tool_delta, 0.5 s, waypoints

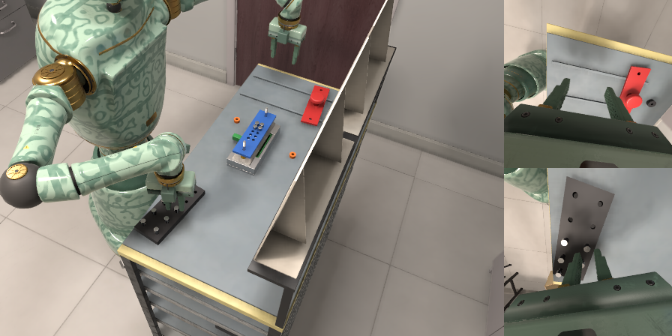R -157 915 620, 0 100 1, 100 0 -6, 24. L 146 855 1187, -1 100 -1, 91 1 -42, 65. Base. Camera 984, 3 77 63, 100 -4 0

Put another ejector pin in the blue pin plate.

R500500519 L499500500500501499500 B500500500
